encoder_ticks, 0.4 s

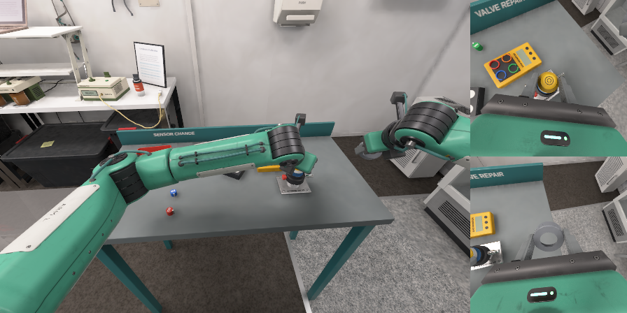R joints 85 73 -78 121 -124 79 -133, 600 -409 152, 63 -18 -75, -3 -98 21, 59. L joints 77 3 -78 95 45 -74 -129, 597 -205 97, 52 -43 -74, -64 -77 0, 43. Torso joints 560. Camera 140 -4 511, 77 -1 -64, -1 -100 0
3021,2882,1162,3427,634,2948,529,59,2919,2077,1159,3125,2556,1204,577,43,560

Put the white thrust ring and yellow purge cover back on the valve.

3021,2883,1162,3426,634,2947,529,49,2915,2079,1155,3125,2552,1208,578,33,560
